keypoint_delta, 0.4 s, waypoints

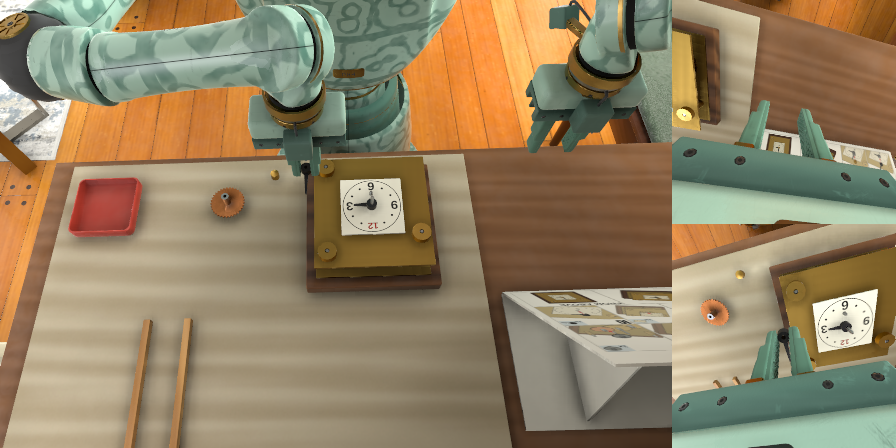R -56 553 359, 0 100 -1, 100 0 2, 14. L 273 531 377, 0 100 0, 100 0 2, 36. Base. Camera 706, -2 90 44, 100 3 0

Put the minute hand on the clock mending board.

R446547519513500502485500501 L500500500500500501500500500 B500500500
